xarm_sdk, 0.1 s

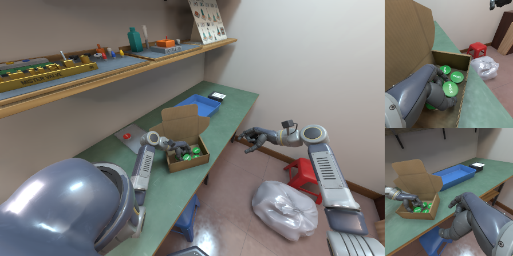R 566 55 190, -45 55 -70, 78 63 0, 41, tips 15 8 124, 15 85 126, 7 43 75, -10 40 66, -21 39 60. L 459 295 41, -3 -50 -86, -100 6 0, 25, tips 14 -19 124, 14 -74 125, 6 -45 63, -10 -43 56, -22 -42 51. Base. Head 31 40. Camera 106 45 627, 65 40 -65, 52 -85 0
right.set_servo_cartesian([566.1, 54.6, 189.7, 179.9, -45.3, 129.0])
right.set_gripper_position(363)
right.move_thumb(15.0, 8.2, 124.5)
right.move_index(15.2, 85.0, 125.5)
right.move_middle(6.6, 43.3, 74.7)
right.move_ring(-9.9, 39.8, 66.2)
right.move_little(-21.3, 39.3, 59.6)
left.set_servo_cartesian([459.1, 294.7, 40.6, -180.0, -30.2, -93.3])
left.set_gripper_position(224)
left.move_thumb(14.1, -18.8, 124.0)
left.move_index(14.4, -73.7, 125.3)
left.move_middle(6.2, -44.6, 62.6)
left.move_ring(-10.0, -43.5, 55.7)
left.move_little(-21.9, -42.0, 51.0)
base.move(0.0, 0.0, 0.0)
head.move(31.4, 40.5)

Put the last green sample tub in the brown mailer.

right.set_servo_cartesian([566.0, 54.8, 189.7, 179.9, -45.3, 129.0])
right.set_gripper_position(364)
right.move_thumb(15.0, 8.1, 124.5)
right.move_index(15.2, 85.2, 125.5)
right.move_middle(6.6, 43.3, 74.2)
right.move_little(-20.5, 39.3, 59.7)
left.set_servo_cartesian([458.7, 295.7, 26.8, -180.0, -30.0, -93.2])
left.set_gripper_position(88)
left.move_thumb(15.1, -29.9, 122.0)
left.move_index(16.4, -62.7, 123.3)
left.move_middle(6.2, -44.6, 62.5)
left.move_ring(-10.1, -43.7, 55.5)
left.move_little(-21.5, -42.0, 51.0)
